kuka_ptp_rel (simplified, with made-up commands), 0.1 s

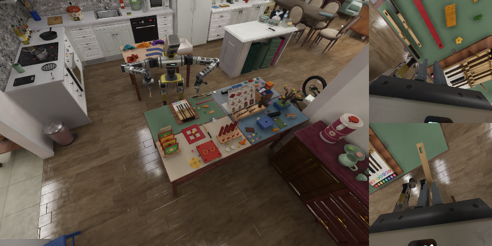R joints 107 69 -92 123 102 -98 55, 350 -270 283, 0 0 -100, 0 -100 0, 8. L joints 98 72 -106 129 86 -82 117, 335 275 169, 1 0 -100, 87 -49 1, 16. Torso joints 456. Base. Camera 1677 -149 1407, -59 12 -80, 17 99 3

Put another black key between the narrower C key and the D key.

R: GRIP(0.0)
L: PTP_REL {A1 0.10, A2 1.80, A3 0.13, A4 0.96, A5 -0.20, A6 -0.26, A7 0.35}
